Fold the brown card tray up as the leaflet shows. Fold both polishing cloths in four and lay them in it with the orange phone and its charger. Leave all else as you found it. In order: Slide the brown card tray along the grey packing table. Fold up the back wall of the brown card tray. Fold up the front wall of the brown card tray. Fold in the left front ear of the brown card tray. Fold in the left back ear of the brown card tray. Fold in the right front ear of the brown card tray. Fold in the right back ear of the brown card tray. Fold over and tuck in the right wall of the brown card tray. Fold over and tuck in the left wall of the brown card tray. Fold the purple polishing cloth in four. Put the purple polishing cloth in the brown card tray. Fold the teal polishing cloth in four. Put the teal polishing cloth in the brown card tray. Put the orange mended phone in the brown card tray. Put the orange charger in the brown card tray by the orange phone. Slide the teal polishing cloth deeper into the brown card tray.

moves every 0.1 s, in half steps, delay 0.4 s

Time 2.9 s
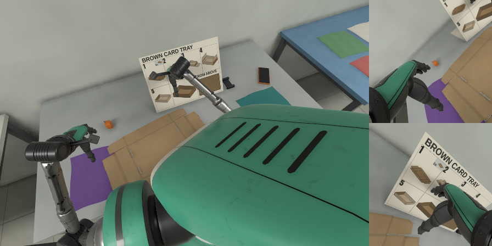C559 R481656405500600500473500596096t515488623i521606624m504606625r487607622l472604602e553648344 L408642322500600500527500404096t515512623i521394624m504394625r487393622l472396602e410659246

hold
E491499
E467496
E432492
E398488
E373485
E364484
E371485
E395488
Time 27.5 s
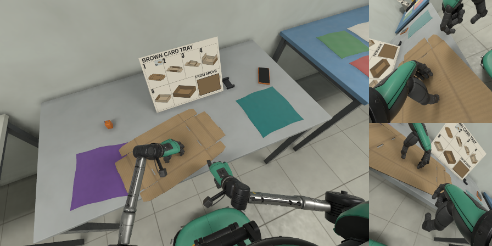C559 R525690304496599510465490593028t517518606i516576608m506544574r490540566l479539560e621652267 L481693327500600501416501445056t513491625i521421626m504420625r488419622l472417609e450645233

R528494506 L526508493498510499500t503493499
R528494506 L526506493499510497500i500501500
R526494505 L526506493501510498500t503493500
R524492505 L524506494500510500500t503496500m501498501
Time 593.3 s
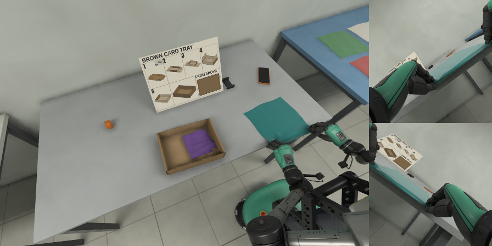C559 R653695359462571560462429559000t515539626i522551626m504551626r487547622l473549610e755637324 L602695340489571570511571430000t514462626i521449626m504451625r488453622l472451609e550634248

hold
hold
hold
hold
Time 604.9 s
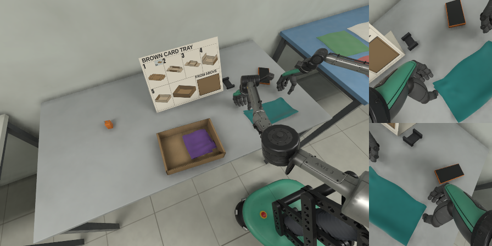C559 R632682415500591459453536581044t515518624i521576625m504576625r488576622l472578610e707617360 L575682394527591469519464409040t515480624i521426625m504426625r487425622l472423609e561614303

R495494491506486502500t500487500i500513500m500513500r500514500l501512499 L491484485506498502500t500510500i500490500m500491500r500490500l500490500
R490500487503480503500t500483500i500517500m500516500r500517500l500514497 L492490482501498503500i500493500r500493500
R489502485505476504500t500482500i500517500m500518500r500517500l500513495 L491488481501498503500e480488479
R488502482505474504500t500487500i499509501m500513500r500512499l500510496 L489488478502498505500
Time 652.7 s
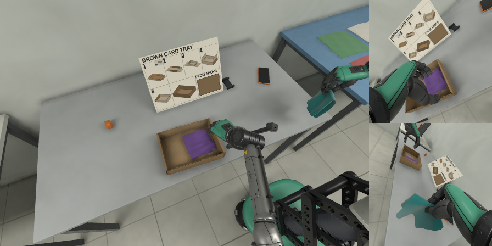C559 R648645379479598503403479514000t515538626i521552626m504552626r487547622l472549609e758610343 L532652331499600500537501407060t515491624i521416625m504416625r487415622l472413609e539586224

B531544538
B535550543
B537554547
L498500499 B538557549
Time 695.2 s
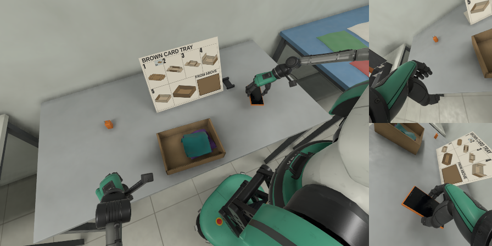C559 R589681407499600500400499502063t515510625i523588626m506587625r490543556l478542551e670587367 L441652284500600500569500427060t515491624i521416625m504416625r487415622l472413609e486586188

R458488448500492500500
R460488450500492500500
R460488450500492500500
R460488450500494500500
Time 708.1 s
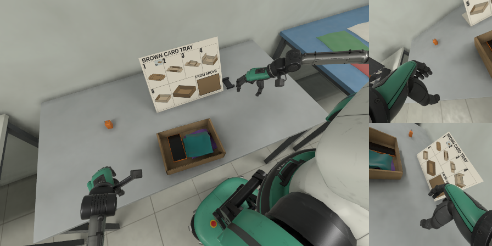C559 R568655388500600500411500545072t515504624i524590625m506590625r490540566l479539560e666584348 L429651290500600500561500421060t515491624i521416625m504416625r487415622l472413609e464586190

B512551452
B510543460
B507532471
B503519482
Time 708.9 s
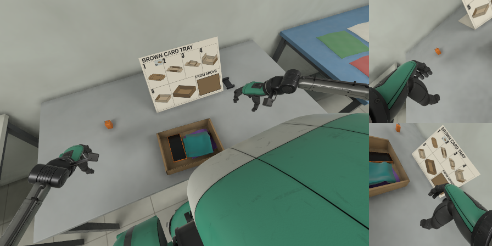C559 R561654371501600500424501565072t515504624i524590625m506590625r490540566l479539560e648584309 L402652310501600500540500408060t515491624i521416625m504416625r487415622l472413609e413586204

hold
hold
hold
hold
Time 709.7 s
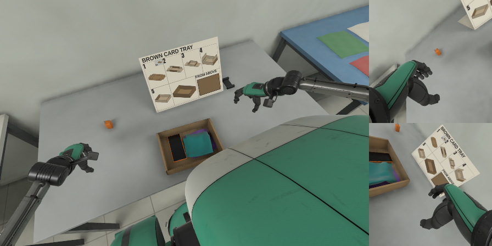C559 R563655371500600500424500566072t515504624i524590625m506590625r490540566l479539560e648584309 L403652310500600500539500408060t515491624i521416625m504416625r487415622l472413609e413586204

Lt500518499i502484499m502482500r502544459l507546478
Lt500515498m502484499r503532452l506541459
Li501494498l503522458
Ll500503472
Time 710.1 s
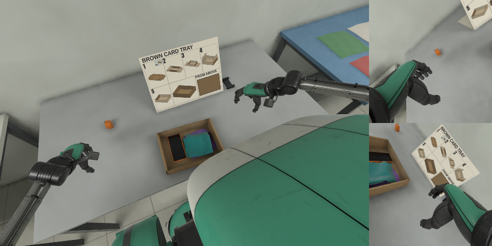C559 R562655371500600500424500565072t515504624i524590625m506590625r490540566l479539560e648584309 L403652310500600500539500408074t515498625i522406626m504410626r487428618l473421610e413586204

Ll500499489
L499500502t500499500i501500500m500502500r500500496l500499495
L497504516t500493501i500505500m500508500
L493510534500502500500t500488501i500510500m500513500l500500499
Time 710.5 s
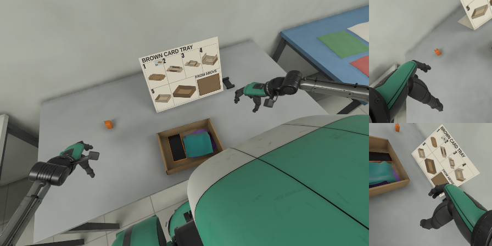C559 R563655371500600500424500566072t515504624i524590625m506590625r490540566l479539560e648584309 L403652310500600500539500408096t515512623i523397625m506394625r490460571l478462564e413586204

L490518552500504500500t500484501m500512500
L487520564500506500500t500486500m500512500
L485522572502506501500t500494500i500505499m500505500
L485524579t500495500i500503499m500505500
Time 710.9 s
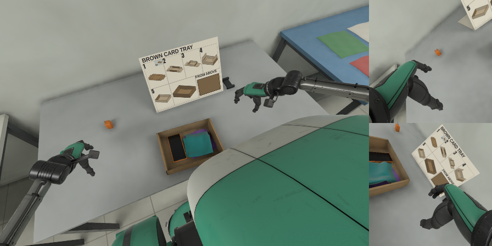C559 R563654371500600500424500566072t515504624i524590625m506590625r490540566l479539560e648584309 L402653314500600500539500408083t515503624i523407627m506404625r490460567l478461560e412588207

L484526585502504501500i500504500m500504500
L484526589501506503500t500499500i500499500m500501500
L483526591501508503500t500493500i500503500m500502500r500500499l500500499
L482528590504506502500t500499500i500501500l501500500
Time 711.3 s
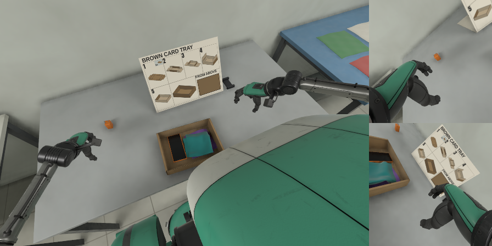C559 R562655371500600500424500566072t515504624i524590625m506590625r490540566l479539560e648584309 L400657327501600500536500407067t515494624i523412625m506412625r490460567l478461560e408595221

L482526589504506502500t500497500e512524586
L484526585t500502500i500502500
L485522579501506503500
L485522572
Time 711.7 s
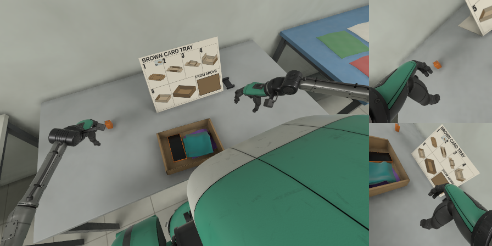C559 R562655371500600500424500566072t515504624i524590625m506590625r490540566l479539560e648584309 L396663346500600500531500405059t515489624i523414625m506415625r490460566l479461559e409603239

L487518564504504502500
L489516554504504502500t500499500i500502500m500502500
L490514537t500496500
L492514523t500499500m500501500
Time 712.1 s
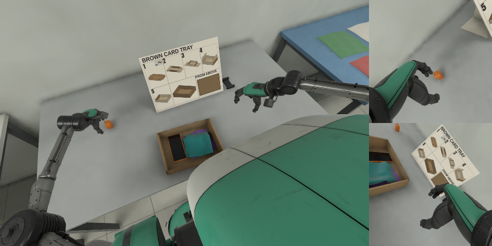C559 R562655371500600500424500566072t515504624i524590625m506590625r490540566l479539560e648584309 L393669364500600500527500404060t515490624i523416625m506415625r490460566l479461559e413608256

L494518513m500501500
L497522512t500501500
L497522512
L497520512
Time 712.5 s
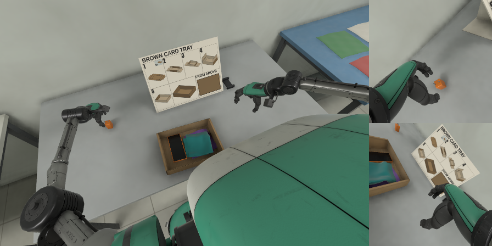C559 R562655371500600500424500566072t515504624i524590625m506590625r490540566l479539560e648584309 L392672371500600502526501403056t515488624i523417625m506417625r490460566l479461559e418610266

L497512507
L499504502
hold
hold
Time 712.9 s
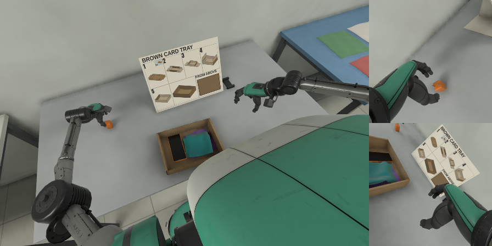C559 R562655371500600500424500566072t515504624i524590625m506590625r490540566l479539560e648584309 L391676373500600502526502403056t515489624i523417625m506418625r490460566l479461559e421612270

L498510499t500498500i501502500m500502500
L498522499t500495500i501505500m500505500
L500528500i500505500
L497526501t500499500i500501500m500501500
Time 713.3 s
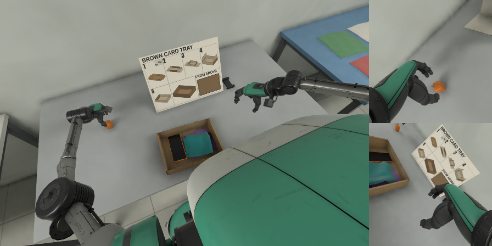C559 R562655371500600500424500566072t515504624i524590625m506590625r490540566l479539560e648584309 L391677373500600502526502403056t515489624i523417625m506418625r490460566l479461559e421612270

L497526501t500495500i500502500m500502500
L500526500t500499500i500502500
L501526498t500496500
L498524499t501490499i499506500m500506499r500499498l500500498
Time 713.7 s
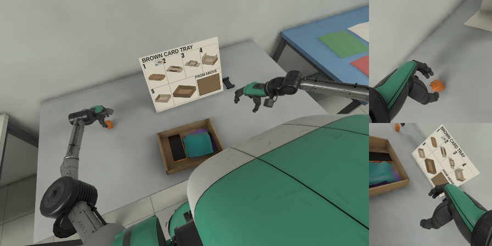C559 R562655371500600500424500566072t515504624i524590625m506590625r490540566l479539560e648584309 L390682373500600502526502403048t515485624i524422625m506422625r490460566l479461559e423614272

L498516499t500501500i500501500m501500500r500499500l499500500
Lt500503500i500499500m500499500l500500501
Lr500500501l500500501
Lt500497500i500504500m500503500
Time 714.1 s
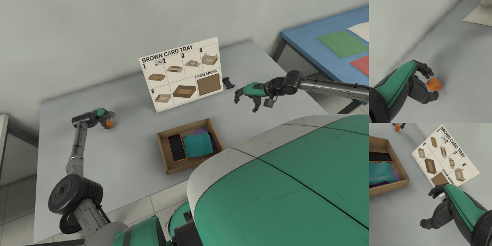C559 R562655371500600500424500566072t515504624i524590625m506590625r490540566l479539560e648584309 L390687373500600502526502403037t516478624i523426625m506426625r490460565l479461559e426616274

Lt500490500i500510500m500509500
Lt500488500i500512500m500512500
Lt500489500i500511500m500512500
Lt499500500i500506500m500505500
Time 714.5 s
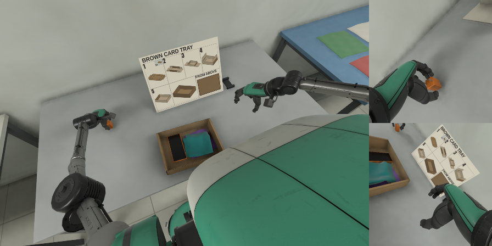C559 R562655371500600500424500566072t515504624i524590625m506590625r490540566l479539560e648584309 L390688373500600502526502403043t515482624i524425625m506424625r490459566l479461560e426617274

Lt500495499i499502499m500501499
Lt501487496i499504498m500503498r500500497l500500498
Lt502480494i499506497m500505497l501500497
Lt502483495
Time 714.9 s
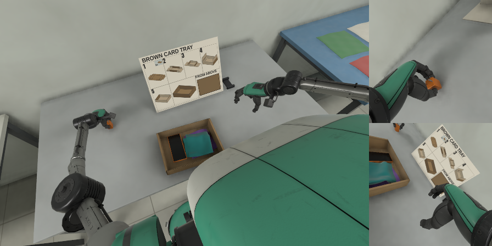C559 R562655371500600500424500566072t515504624i524590625m506590625r490540566l479539560e648584309 L390688373499600502526502403025t515475625i524435626m506435626r490459566l479461559e426616274

Lt502483495i499510497m499509496r500500497l501499497
L500498500
Lm499509497r499500497l500500498
Lr499500497l500500498
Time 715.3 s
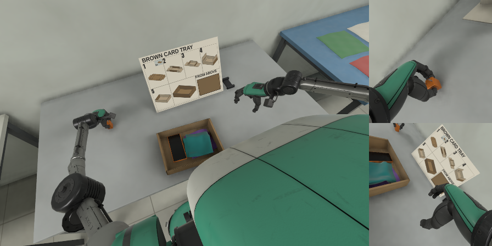C559 R562655371500600500424500566072t515504624i524590625m506590625r490540566l479539560e648584309 L390688373499600502526502403023t515472624i524434625m507433625r491460563l479461557e426617274

hold
Lr500499497l500499498
hold
hold
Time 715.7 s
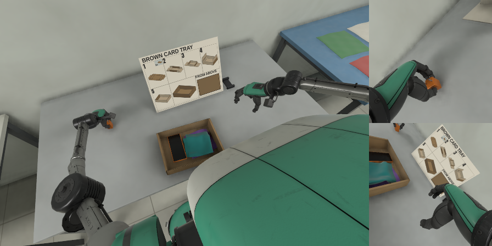C559 R562655371500600500424500566072t515504624i524590625m506590625r490540566l479539560e648584309 L390688373500600502526502403023t515472624i524435625m506434625r490460559l479460554e426617274

Lr500499499l500499499
hold
hold
Lr500499499
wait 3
L501488498
L503476497
L503464497
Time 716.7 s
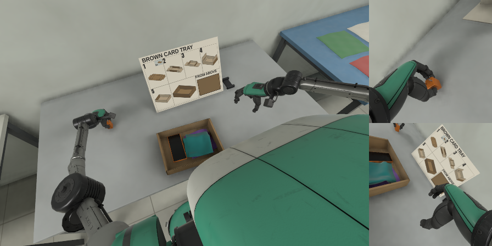C559 R562655371500600500424500566072t515504624i524590625m506590625r490540566l479539560e648584309 L390688373500600502526502403023t515472624i524435625m506434625r490458556l478458551e426617274

L502462495e478478481
L502462495
L504468495
L503482497
L501494498
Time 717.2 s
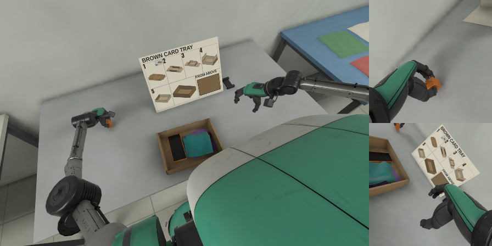C559 R562655371500600500424500566072t515504624i524590625m506590625r490540566l479539560e648584309 L391683373499600502526502403023t515472624i524435625m506434625r490457556l478458551e422614271

hold
hold
L524492486500512500500
L549484474500524500500
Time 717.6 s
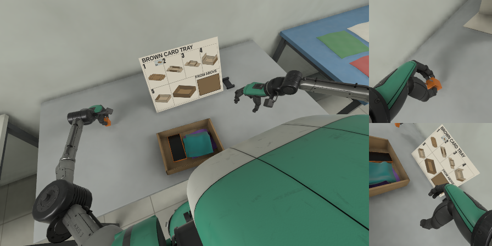C559 R562655371500600500424500566072t515504624i524590625m506590625r490540566l479539560e648584309 L391678372499600502526502403023t515472624i524435625m506434625r490458556l478458551e420612268

L561482466500530500500
L561480466500530500500
L561482466499530497500
L560482468499530497500
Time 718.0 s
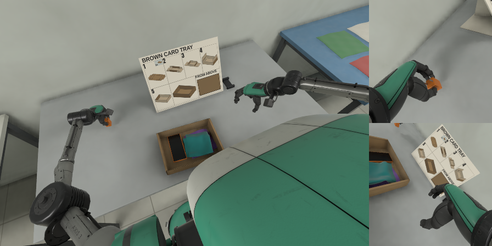C559 R562655371500600500424500565072t515504624i524590625m506590625r490540566l479539560e648584309 L396677369499600502518502402023t515472624i524435625m506434625r490458556l478458551e418612264

L560482468499530497500
L560482468500530500500
L561482466500530500500
L561480466499530497500
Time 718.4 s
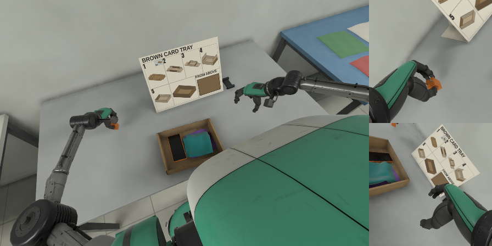C559 R562655371500600500424500566072t515504624i524590625m506590625r490540566l479539560e648584309 L408673363500600502498502400023t515472624i524435625m506434625r490458556l478458551e414611255

L560480468499530497500
L560482468499530497500
L561482466500530500500e493488482
L560482468500530500500e494488484
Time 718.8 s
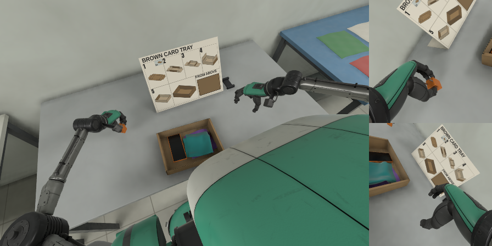C559 R562655371500600500424500566072t515504624i524590625m506590625r490540566l479539560e648584309 L420669356500600502477502403023t515472624i524435625m506434625r490457556l478458551e412610249

L560488468499528497500e496492489
L560496468499526497500
L559500467498526499500
L559498467500526500500
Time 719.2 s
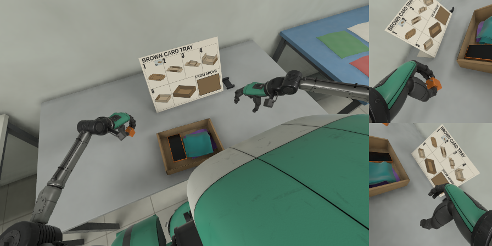C559 R562655371500600500424500566072t515504624i524590625m506590625r490540566l479539560e648584309 L434665348500600502455502411023t515472624i524435625m506434625r490458556l478458551e410608245

L559498467500526500500
L560500468500526500500
L560500468499526497500
L560498470499526497500
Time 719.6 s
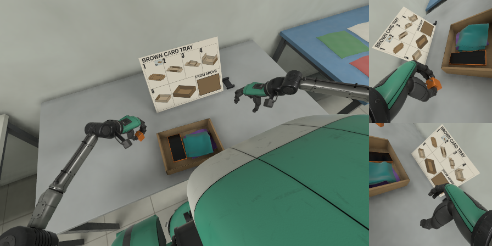C559 R562655371500600500424500565072t515504624i524590625m506590625r490540566l479539560e648584309 L445665343501600502441502419023t515472624i524435625m506434625r490457556l478458551e410607243

L560498470500526500500
L560500468500526500500
L560500468498526499500
L559498467498524499500
